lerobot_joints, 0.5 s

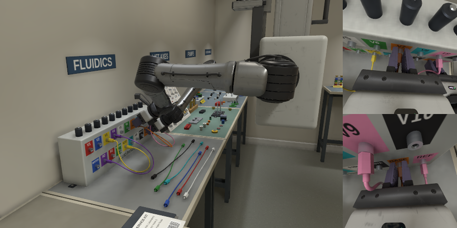R joints 86 34 -125 97 11 -53 -69, 636 -197 69, 82 1 -58, 1 -100 0, 13. L joints 94 1 -121 84 35 -66 -69, 637 -62 150, 82 0 -57, 0 -100 0, 13. Torso joints 404. Base. Camera 52 976 494, 35 -90 -25, -93 -36 -2
{"right_j1.pos": 86.2, "right_j2.pos": 34.5, "right_j3.pos": -124.5, "right_j4.pos": 97.0, "right_j5.pos": 11.0, "right_j6.pos": -52.7, "right_j7.pos": -68.7, "right_grip.pos": 14, "left_j1.pos": 93.6, "left_j2.pos": 0.5, "left_j3.pos": -121.3, "left_j4.pos": 83.8, "left_j5.pos": 35.5, "left_j6.pos": -65.8, "left_j7.pos": -68.7, "left_grip.pos": 14, "t1.pos": 404.4, "forward.pos": 0.0, "left.pos": 0.0, "turn_left.pos": 0.0}

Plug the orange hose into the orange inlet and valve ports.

{"right_j1.pos": 86.1, "right_j2.pos": 34.5, "right_j3.pos": -124.5, "right_j4.pos": 97.3, "right_j5.pos": 10.8, "right_j6.pos": -53.0, "right_j7.pos": -68.5, "right_grip.pos": 30, "left_j1.pos": 93.6, "left_j2.pos": 0.5, "left_j3.pos": -121.3, "left_j4.pos": 83.9, "left_j5.pos": 35.2, "left_j6.pos": -65.9, "left_j7.pos": -68.6, "left_grip.pos": 30, "t1.pos": 404.7, "forward.pos": -0.1, "left.pos": -0.1, "turn_left.pos": 0.0}
